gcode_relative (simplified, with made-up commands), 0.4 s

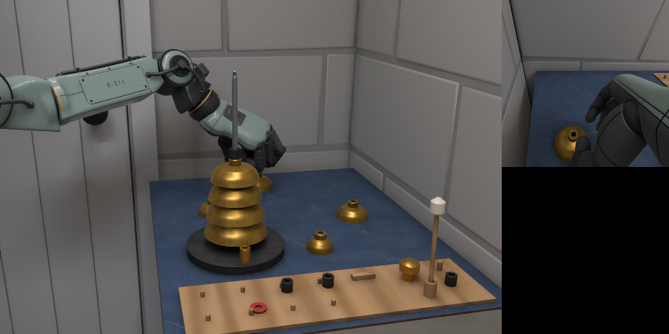R 698 252 53, 24 34 -91, 82 -57 0, 13, tips 22 33 129, 23 79 131, 8 52 89, -13 48 79. Base. Camera 410 -749 400, 26 91 -32, 96 -27 0

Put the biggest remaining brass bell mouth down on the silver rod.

G91 G1 X9.2 Y14.1 Z-24.7 A0.0 B0.0 C0.0 S13.9
